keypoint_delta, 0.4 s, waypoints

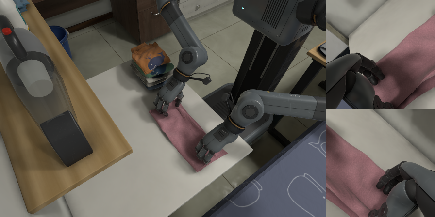R 33 738 520, 3 100 1, -79 3 -62, 45, tips 17 16 124, 26 78 125, 6 77 124, -15 76 121. L 162 738 344, 2 100 2, 83 -3 55, 47, tips 17 -15 123, 27 -80 125, 6 -78 124, -15 -75 121. Base. Camera 1496, 0 82 57, 100 0 0

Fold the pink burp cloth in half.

R503506502519499517483502488t500488499i501511499m500512501r499505500 L504504501511499511488501495t500503500i501490499m500488501r500493500 B500500500
